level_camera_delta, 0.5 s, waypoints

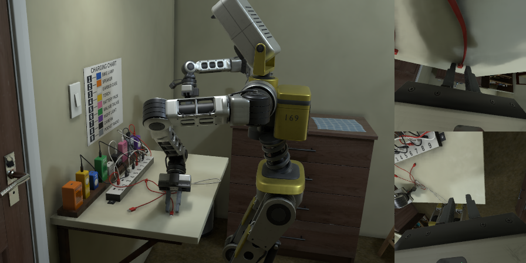R -25 460 1792, 3 94 -35, 20 34 92, 27. L -67 656 1241, -5 67 -74, 100 0 -7, 22. Base. Camera 672, 1 29 96, 100 -3 0

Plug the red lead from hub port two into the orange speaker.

R500499500 L500502500500499500478 B500500500
